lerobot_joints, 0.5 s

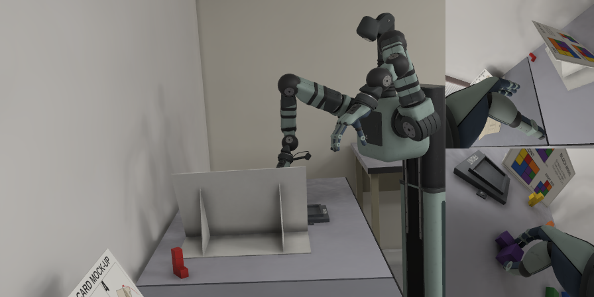R joints 122 3 -41 132 -66 19 -69, 382 -259 43, -1 -1 -100, 83 56 -1, 40, tips 13 13 104, 20 66 105, 5 66 105, -8 34 56. L joints 160 -2 -55 102 -50 -26 -9, 467 401 340, 0 -1 -100, -100 0 0, 81, tips 13 10 103, 18 -89 104, 3 -89 105, -11 -90 102. Torso joints 702. Base. Camera 1295 1764 655, -31 -93 -19, -94 33 -8
{"right_j1.pos": 121.6, "right_j2.pos": 2.7, "right_j3.pos": -40.8, "right_j4.pos": 132.2, "right_j5.pos": -66.3, "right_j6.pos": 18.8, "right_j7.pos": -69.3, "right_grip.pos": 50, "right_thumb_x.pos": 12.9, "right_thumb_y.pos": 13.2, "right_thumb_z.pos": 104.3, "right_index_x.pos": 19.6, "right_index_y.pos": 65.9, "right_index_z.pos": 105.4, "right_middle_x.pos": 5.1, "right_middle_y.pos": 66.0, "right_middle_z.pos": 105.3, "right_ring_x.pos": -8.5, "right_ring_y.pos": 33.9, "right_ring_z.pos": 55.6, "left_j1.pos": 160.2, "left_j2.pos": -1.7, "left_j3.pos": -54.5, "left_j4.pos": 102.0, "left_j5.pos": -50.5, "left_j6.pos": -26.0, "left_j7.pos": -8.7, "left_grip.pos": 100, "left_thumb_x.pos": 12.6, "left_thumb_y.pos": 10.3, "left_thumb_z.pos": 103.3, "left_index_x.pos": 17.7, "left_index_y.pos": -89.0, "left_index_z.pos": 104.3, "left_middle_x.pos": 3.4, "left_middle_y.pos": -89.5, "left_middle_z.pos": 105.3, "left_ring_x.pos": -10.5, "left_ring_y.pos": -90.1, "left_ring_z.pos": 102.1, "t1.pos": 702.1, "forward.pos": 0.0, "left.pos": 0.0, "turn_left.pos": 0.0}

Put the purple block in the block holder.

{"right_j1.pos": 121.7, "right_j2.pos": 2.6, "right_j3.pos": -40.8, "right_j4.pos": 132.3, "right_j5.pos": -66.3, "right_j6.pos": 18.8, "right_j7.pos": -69.3, "right_grip.pos": 29, "right_thumb_x.pos": 13.0, "right_thumb_y.pos": 20.5, "right_thumb_z.pos": 104.3, "right_index_x.pos": 19.6, "right_index_y.pos": 56.1, "right_index_z.pos": 105.4, "right_middle_x.pos": 5.1, "right_middle_y.pos": 56.0, "right_middle_z.pos": 105.3, "right_ring_x.pos": -8.5, "right_ring_y.pos": 34.0, "right_ring_z.pos": 56.2, "left_j1.pos": 160.1, "left_j2.pos": -1.7, "left_j3.pos": -54.5, "left_j4.pos": 102.0, "left_j5.pos": -50.5, "left_j6.pos": -26.0, "left_j7.pos": -8.7, "left_grip.pos": 100, "left_thumb_x.pos": 12.6, "left_thumb_y.pos": 10.3, "left_thumb_z.pos": 103.3, "left_index_x.pos": 17.7, "left_index_y.pos": -89.0, "left_index_z.pos": 104.3, "left_middle_x.pos": 3.4, "left_middle_y.pos": -89.5, "left_middle_z.pos": 105.3, "left_ring_x.pos": -10.5, "left_ring_y.pos": -90.1, "left_ring_z.pos": 102.1, "t1.pos": 702.1, "forward.pos": 0.0, "left.pos": 0.0, "turn_left.pos": 0.0}
